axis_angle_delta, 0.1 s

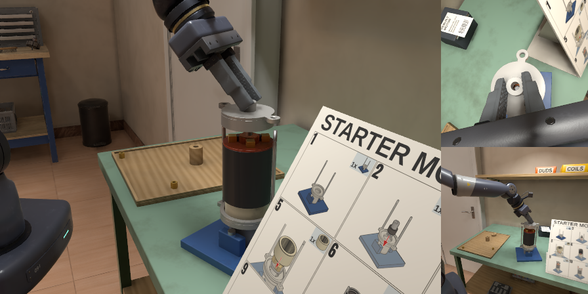R 563 -78 251, 60 -21 -77, -33 -94 0, 22. Camera 577 -656 394, -9 93 -35, 100 9 -1

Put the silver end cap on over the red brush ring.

position: 0.1 0.1 -0.6; rotation: -0.28 -0.95 -0.13 0.1; gripper: 0.0
